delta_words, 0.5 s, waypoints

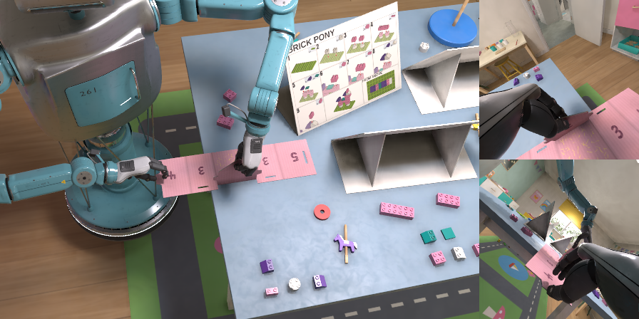R -187 1340 748, 55 83 11, 82 -56 16, 21, tips 15 29 124, 21 65 125, 4 65 125. L 49 1251 739, -31 93 20, -19 -26 95, 0, tips 16 -40 124, 21 -51 125, 4 -53 124. Base. Camera 1363, 4 86 52, 100 -4 0

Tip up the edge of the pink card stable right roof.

R right 8 up 19 away 1 tipaway 0 close 10t501502500i500499500m500500500 L down 7 away 2 tipaway 1t502474488i499514493m500507497 B500500500
